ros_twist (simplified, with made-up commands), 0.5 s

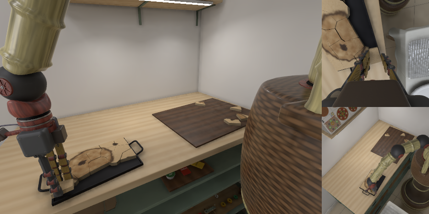R 237 640 53, 0 0 -100, -100 -5 0, 37. Base. Camera -141 433 385, 91 -21 -36, -25 -97 -5

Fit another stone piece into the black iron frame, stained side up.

twist: {linear: {x: 0.004, y: 0.000, z: -0.020}, angular: {x: 0.00, y: 0.00, z: 0.00}}
gripper: {position: 0.031}
cmd_vel: {linear: {x: 0.000, y: 0.000}, angular: {z: 0.000}}
